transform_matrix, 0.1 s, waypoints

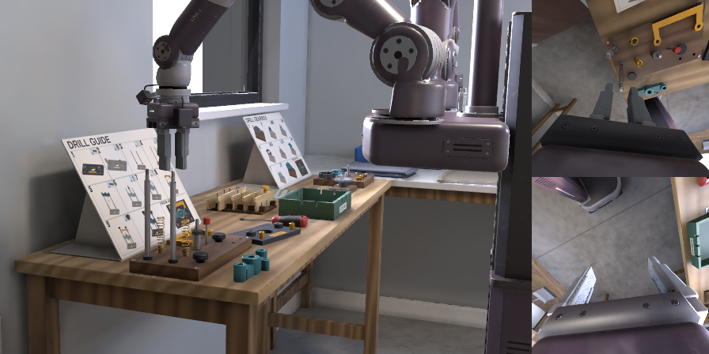R 51 -462 306, 0 0 -100, 96 -27 0, 94. L 529 120 230, 0 1 -100, -51 -86 -1, 28. Base. Camera -82 1331 407, 32 -94 -15, -95 -32 2
right matrix: 0.267 0.964 0.003 0.051 0.964 -0.267 0.001 -0.462 0.002 0.002 -1.000 0.306; gripper: 0.094
left matrix: 0.858 -0.514 0.003 0.529 -0.514 -0.858 0.006 0.120 -0.001 -0.006 -1.000 0.230; gripper: 0.028
base: 0.000 0.000 0.000

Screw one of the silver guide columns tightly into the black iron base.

right matrix: 0.267 0.964 0.003 0.051 0.964 -0.267 0.002 -0.463 0.002 0.002 -1.000 0.305
left matrix: 0.857 -0.516 0.004 0.530 -0.516 -0.857 0.005 0.118 0.001 -0.006 -1.000 0.199
